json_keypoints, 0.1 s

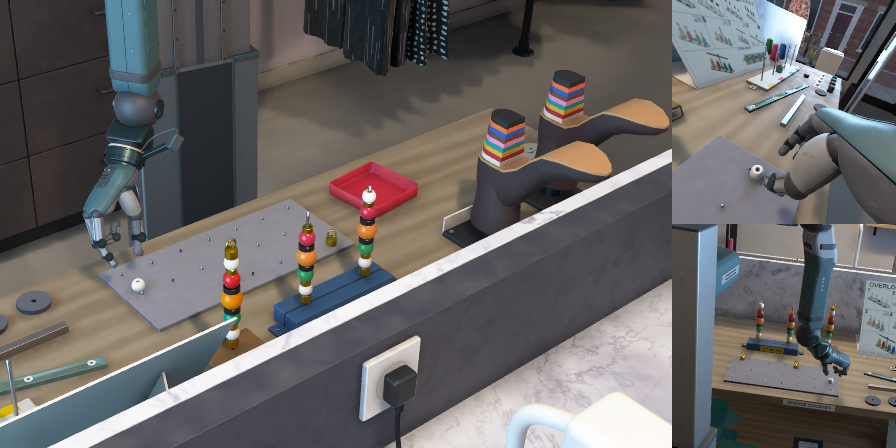R 448 -350 56, 42 11 -90, 25 -97 0, 17, tips 15 24 124, 15 70 125, 6 43 74. Base. Camera 1838 -828 1048, -72 44 -54, 50 86 4
{"arm": {"points": [397.4, -362.9, 163.6, 443.4, -332.1, 55.5, 452.7, -368.3, 55.6], "thumb": [15.1, 24.2, 124.0], "index": [15.3, 69.7, 125.4], "middle": [6.3, 43.5, 73.7]}, "base": [0.0, 0.0, 0.000]}

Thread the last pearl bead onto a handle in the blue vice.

{"arm": {"points": [403.3, -361.1, 157.0, 449.0, -329.9, 48.9, 458.6, -366.6, 49.0], "thumb": [15.2, 24.1, 124.1], "index": [15.2, 69.0, 125.3], "middle": [6.2, 43.4, 73.6]}, "base": [-0.1, 0.0, 0.000]}
